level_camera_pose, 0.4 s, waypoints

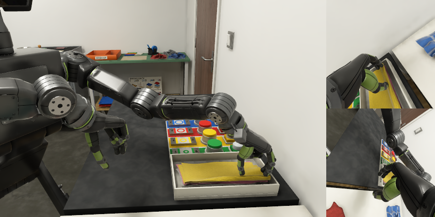R -132 330 485, 25 96 -8, 33 0 95, 50, tips 15 15 124, 24 79 126, 6 79 125, -10 40 66, -22 39 59. L 253 428 547, 1 100 0, -100 1 -4, 50, tips 14 -15 125, 24 -80 126, 7 -80 125, -10 -40 66, -21 -39 59. Base. Camera 494, -1 38 92, 100 2 0
R467582371525596492533500595050t500500500i500500500m500500500r500500500l500500500 L563607387501600500400501496050t500500500i500500500m500500500r500500500l500500500 B500500500

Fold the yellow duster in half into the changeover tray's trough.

Rl501501500 L563610387501600500400501496050
